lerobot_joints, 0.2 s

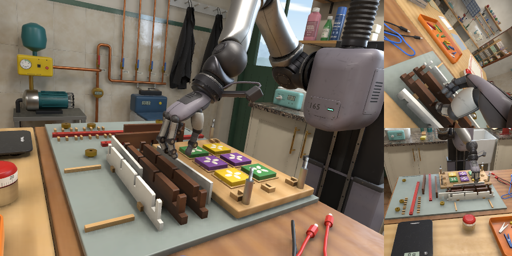R joints 137 3 28 99 94 29 -93, 556 -7 94, -1 -1 -100, 100 1 -1, 20, tips 13 22 104, 20 55 105, 5 55 104, -9 34 55. Torso joints 756. Base. Camera 802 381 261, -55 -80 -25, -84 54 12
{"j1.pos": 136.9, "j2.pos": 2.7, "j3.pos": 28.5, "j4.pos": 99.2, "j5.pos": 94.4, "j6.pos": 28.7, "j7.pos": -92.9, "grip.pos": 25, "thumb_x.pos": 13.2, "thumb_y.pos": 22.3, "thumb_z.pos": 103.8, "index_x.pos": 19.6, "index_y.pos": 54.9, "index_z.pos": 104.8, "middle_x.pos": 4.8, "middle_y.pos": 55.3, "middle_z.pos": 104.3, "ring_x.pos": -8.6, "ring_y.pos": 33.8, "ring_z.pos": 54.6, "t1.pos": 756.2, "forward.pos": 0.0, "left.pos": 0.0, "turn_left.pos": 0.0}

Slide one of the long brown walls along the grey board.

{"j1.pos": 128.6, "j2.pos": 1.3, "j3.pos": 30.7, "j4.pos": 86.6, "j5.pos": 99.1, "j6.pos": 31.4, "j7.pos": -101.2, "grip.pos": 7, "thumb_x.pos": 14.2, "thumb_y.pos": 37.3, "thumb_z.pos": 99.8, "index_x.pos": 18.5, "index_y.pos": 49.9, "index_z.pos": 102.8, "middle_x.pos": 4.8, "middle_y.pos": 50.3, "middle_z.pos": 102.3, "ring_x.pos": -8.6, "ring_y.pos": 33.8, "ring_z.pos": 53.6, "t1.pos": 756.2, "forward.pos": -0.2, "left.pos": -0.2, "turn_left.pos": 0.0}
